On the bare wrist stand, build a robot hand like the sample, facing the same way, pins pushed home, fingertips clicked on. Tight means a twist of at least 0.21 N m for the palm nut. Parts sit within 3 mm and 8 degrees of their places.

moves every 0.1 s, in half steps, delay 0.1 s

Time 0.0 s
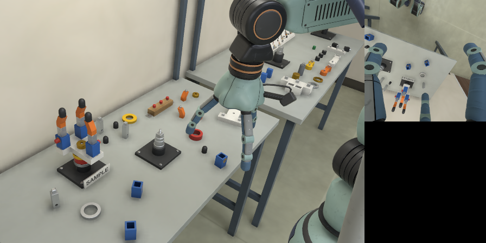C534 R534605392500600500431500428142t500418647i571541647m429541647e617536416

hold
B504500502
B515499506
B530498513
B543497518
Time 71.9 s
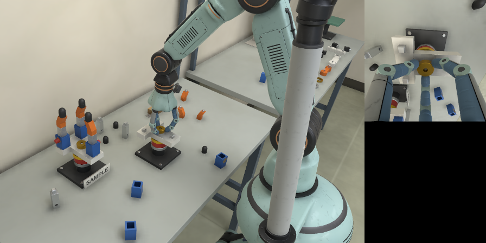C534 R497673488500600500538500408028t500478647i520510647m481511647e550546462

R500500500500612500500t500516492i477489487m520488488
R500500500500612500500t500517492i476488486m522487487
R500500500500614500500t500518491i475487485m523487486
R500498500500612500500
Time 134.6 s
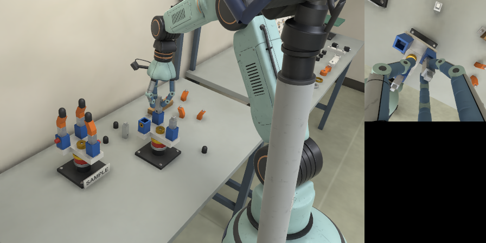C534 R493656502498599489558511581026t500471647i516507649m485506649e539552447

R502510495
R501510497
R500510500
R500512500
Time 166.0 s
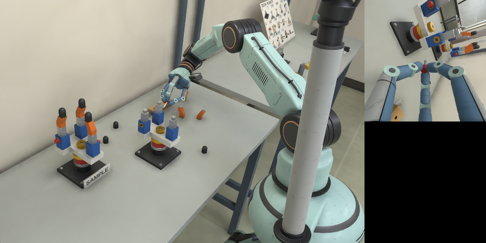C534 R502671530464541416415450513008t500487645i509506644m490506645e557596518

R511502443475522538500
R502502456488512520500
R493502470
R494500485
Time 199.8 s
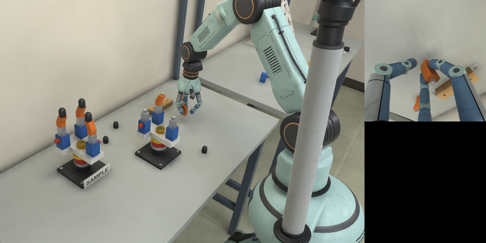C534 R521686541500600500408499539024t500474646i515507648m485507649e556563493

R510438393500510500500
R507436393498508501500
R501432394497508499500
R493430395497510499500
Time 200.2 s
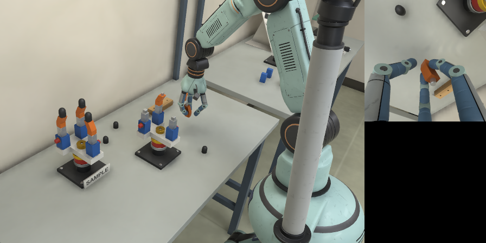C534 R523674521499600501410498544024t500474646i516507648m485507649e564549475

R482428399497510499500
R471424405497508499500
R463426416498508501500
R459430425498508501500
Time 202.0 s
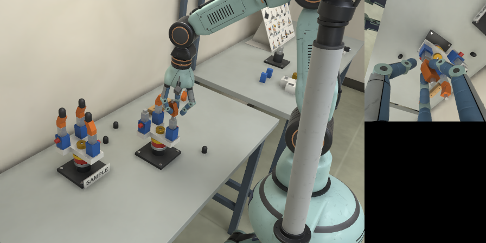C534 R508647480499600500416499555024t500474646i516507648m485507649e577538453

R498510501
R500508500
R500508500
R500510500
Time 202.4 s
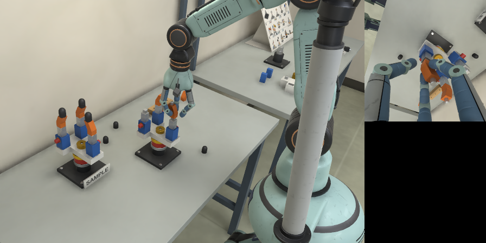C534 R508649480500600500416501554024t500474646i516507648m485507649e575539454

R500510500
R500510500
R500508500
R500506500
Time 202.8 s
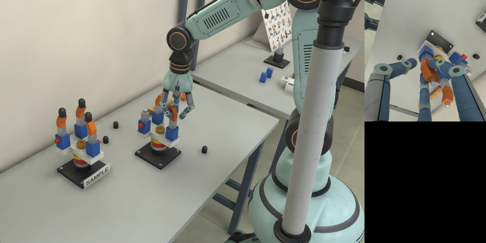C534 R508651480500600500416501554024t500474646i516507648m485507649e574539455

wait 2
R500500500i494499498m506499498
Ri498500499m502500499
R500500500t500499500i501501500m499501500
R500496500t500496500i503502500m497502500
R500482500t500494500i504503500m496503500
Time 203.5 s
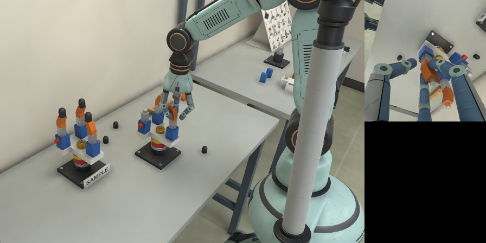C534 R508652480500600500416501554025t500474646i516507648m484507649e574539455

R500466500t500494500i511508498m488508498
R501444502t500499500i508506498m491507498
R502430508t500503500i505504499m494505499
R506432537500494500500m499502499
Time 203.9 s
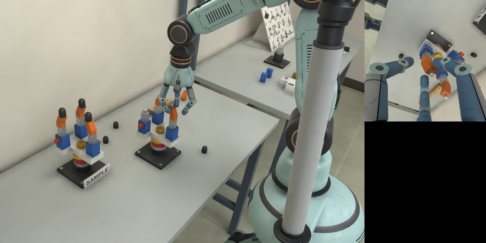C534 R508646480500600500416501554039t500468646i522512648m478511648e578538453

R509450574500486500500
R513494599499474498500i499500500
R514536610499462498500
R514554614502454499500
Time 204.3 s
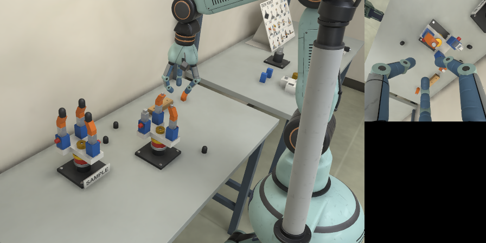C534 R510635494500600499411500545042t500471646i525514647m475514646e579538455

R514556614503452501500
R516558613503450501500
R517558615502450499500
R516558613502450499500
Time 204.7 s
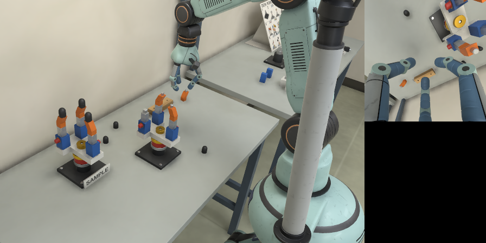C534 R513647519500600499401500510042t500471646i525514647m475514646e569544467

R514558614503450501500
R514558614503450501500
R516558613503450501500
R516558613503452501500
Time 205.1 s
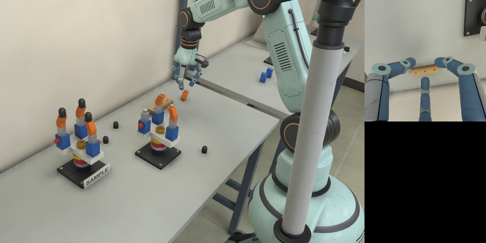C534 R516659544500600499404500473042t500471646i525514647m475514646e562554484

R514558614503452501500
R514556610502452499500
R514552601502458499500
R511548591503468501500
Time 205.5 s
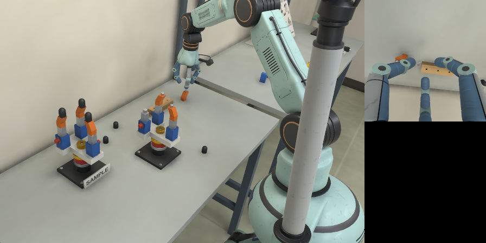C534 R519670568501600499419500441042t500471646i525514647m475514646e558570501

R509544579503478501500
R507540562503486501500
R505538545
R502534526
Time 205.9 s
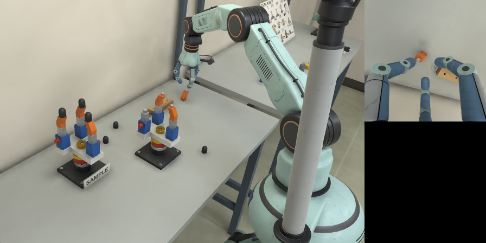C534 R521680585501600499431500427042t500471646i525514647m475514646e558586514

R500528509
R501516502
R500506500500500500500
hold
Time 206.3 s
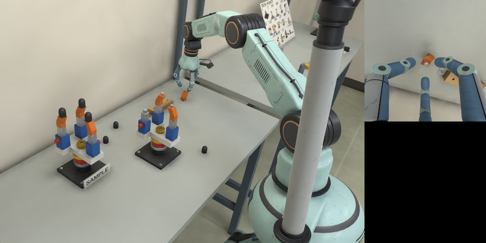C534 R521685589500600500432500427042t500471646i525514647m475514646e557591516

hold
R499516498i499499499
R498532496501502502500t500505498i493496497m506497498
R496542497501504502500t500502500i498499500m502499500
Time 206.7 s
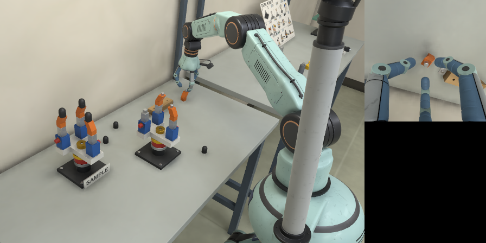C534 R521686589500600500432500427042t500471646i525514647m475514646e557592517

R497542499500504500500t500506498i492496497m507496497
R500534500t500498501i502501501m499501501
R500524500t500505499i493496498m507496498
R500512500t500498501i504502502m497501502
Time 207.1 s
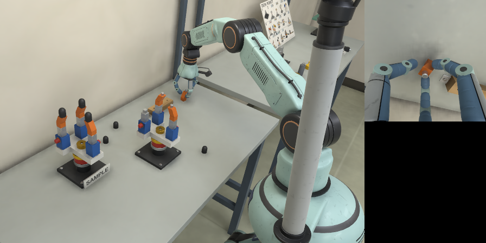C534 R521694588500600499430500428031t500476645i519511645m479512645e556596518

Rt500499501
hold
hold
Ri495497501m505498501
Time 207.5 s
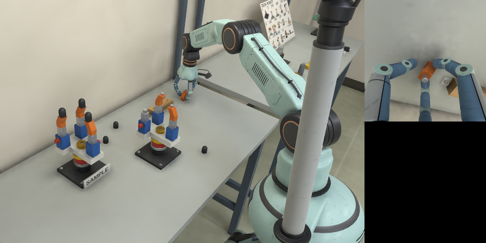C534 R521697588500600500430500428036t500474647i522513647m478513646e556597518

Ri495497501m505498501
hold
Ri495497500m505497500
Ri494497499m505497500
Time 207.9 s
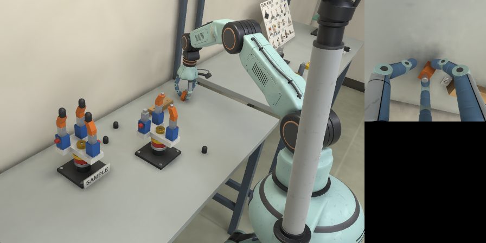C534 R521697588500600500430500428030t500474647i518510648m481511647e556597518

Ri494496499m506496500
Ri493496499m506497499
Ri493497499m507497499
R500502500i491498498m508497498
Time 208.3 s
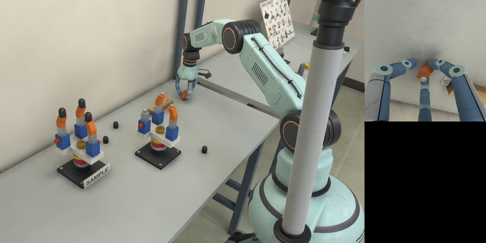C534 R521697588500600500430500428025t500474647i515507648m484508648e556597518

Ri491499497
Rm508498497
Rm508499497
R500500500
R498484496
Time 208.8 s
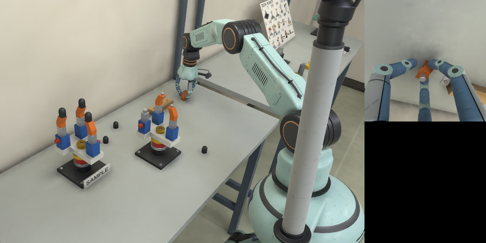C534 R521697588500600500430500428024t500474647i515506649m484507649e556597518

R494464489502502499500
R486450464502506499500
R477446438500512500500
R470440416500522500500
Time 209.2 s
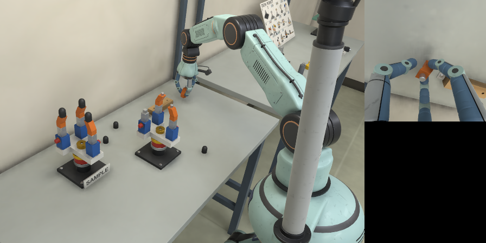C534 R520690585500600500429500430024t500474647i515506649m484507649e556590515

R466436405498534501500
R464434399498544501500
R462432396497548499500
R462432396499550498500
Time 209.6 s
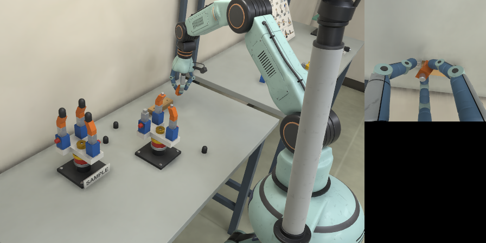C534 R514678568499600501417500445024t500474647i515506649m484507649e555571501

R462432396499550498500
R462432396498548501500
R461430394498550501500
R461430394497550499500
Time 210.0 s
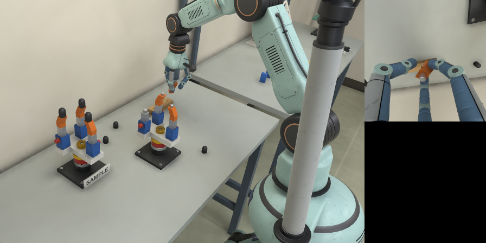C534 R505662542500600501402500482024t500474647i515506649m484507649e556558485

R463434398497548499500
R463434398497548499500
R462430396498550501500
R462432396498550501500
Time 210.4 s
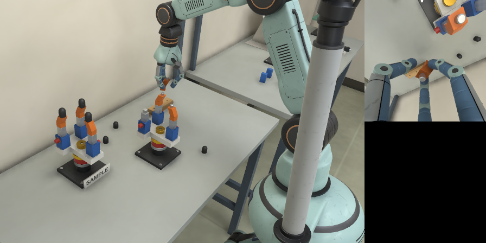C534 R497647520501600501402500519024t500474647i515506649m484507649e560549471

R462434396498548501500
R461442399497542499500
R464460404497536499500
R472506429498524501500
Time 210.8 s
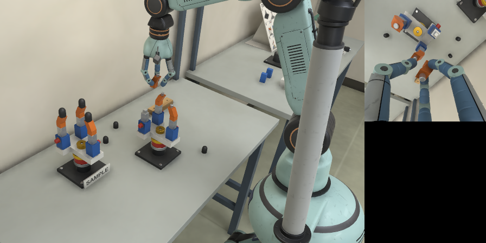C534 R489633497500600501414500552024t500474647i515506649m484507649e564544461

R481548456498512501500
R491564478
R496558493
R500546500
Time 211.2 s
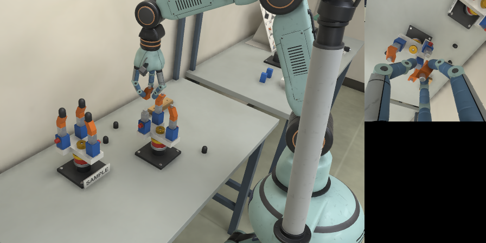C534 R485640486501600500421500561024t500474647i515506649m484507649e561545459

R500530500
R500516500
hold
hold
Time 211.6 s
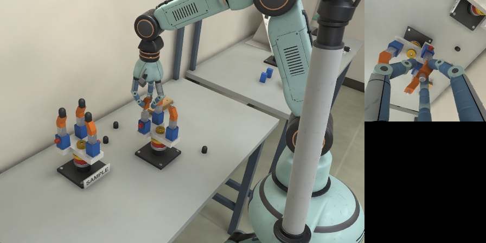C534 R485647486501600500421501561024t500474647i515506649m484507649e559546460

hold
R498502501500498500500
R498506501502496499500
R498508501502496499500
R500510500
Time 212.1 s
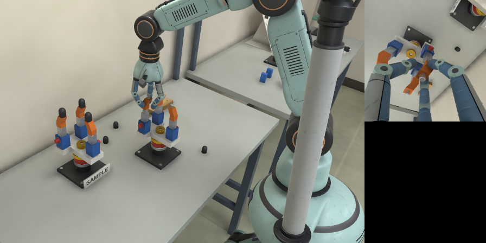C534 R485648486501600500420500560024t500474647i515506649m484507649e558546460

R500510500
R500508500
R500508500
R500510500
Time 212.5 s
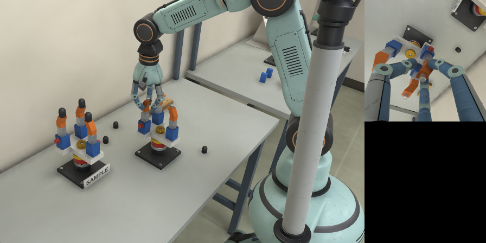C534 R485650486501600501419500559024t500474647i515506649m484507649e557547460

R500510500
R500510500
R500508500
hold
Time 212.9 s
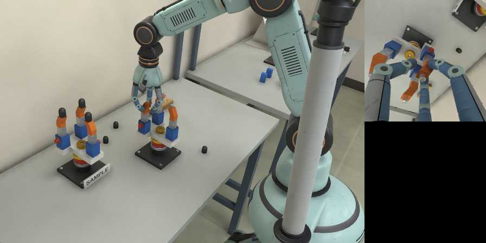C534 R485652486501600501419500559024t500474647i515506648m484507649e557547461

hold
R500502500i496500499m504500499
R500500500i500500501m501500500
Rt500498500i502501500m498501500
R500498500t500495500i503502500m496502500
R500484500t500490500i512509498m488508498
R500466500t500495500i512510498m489509498
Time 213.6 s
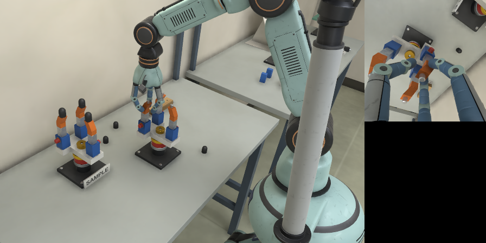C534 R485652486501600501419500559026t500473647i516506649m483507649e557547461

R502444499t500501500i508507498m493506498
R509428500t500505500i503503499m499503499
R538430507499498498500i499500500
R571446515499496498500
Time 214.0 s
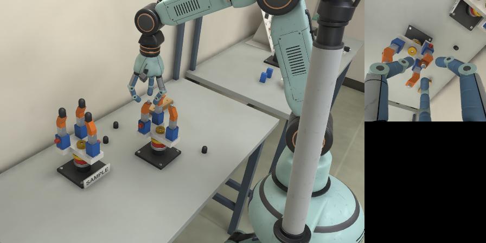C534 R485643486501600501419500559046t500468647i526515647m473514647e561545459

R598488519500496500500
R610528522500494500500
R615546522500492500500
R613550522500492500500
